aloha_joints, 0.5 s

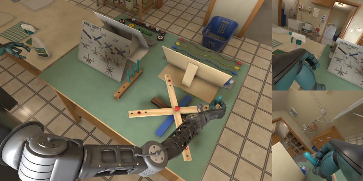R joints 43 51 -58 41 126 19 32, 709 -668 938, 95 13 -30, 15 -99 4, 9, tips 15 35 124, 23 59 125, 6 59 125, -10 43 56. L joints -28 30 45 120 77 -61 28, 416 461 1031, 38 -67 -64, -87 -49 0, 50, tips 15 -14 124, 24 -80 126, 7 -80 125, -10 -40 66. Torso joints 573. Base. Camera 61 -511 1751, 50 28 -82, 48 -87 0
[-0.492, 0.523, 0.779, 2.097, 1.336, -1.058, 0.481, 0.52, 0.015, -0.014, 0.124, 0.024, -0.080, 0.126, 0.007, -0.080, 0.125, -0.010, -0.040, 0.066, 0.758, 0.882, -1.013, 0.710, 2.206, 0.332, 0.559, 0.09, 0.015, 0.035, 0.124, 0.023, 0.059, 0.125, 0.006, 0.059, 0.125, -0.010, 0.043, 0.056, 0.573, 0.000, 0.000, 0.000]

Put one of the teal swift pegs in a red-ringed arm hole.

[-0.492, 0.523, 0.779, 2.097, 1.336, -1.058, 0.481, 0.52, 0.015, -0.014, 0.124, 0.024, -0.080, 0.125, 0.007, -0.079, 0.125, -0.010, -0.040, 0.066, 0.758, 0.883, -1.013, 0.710, 2.207, 0.332, 0.558, 0.34, 0.015, 0.024, 0.124, 0.023, 0.070, 0.125, 0.006, 0.071, 0.126, -0.010, 0.042, 0.061, 0.573, 0.000, 0.000, 0.000]
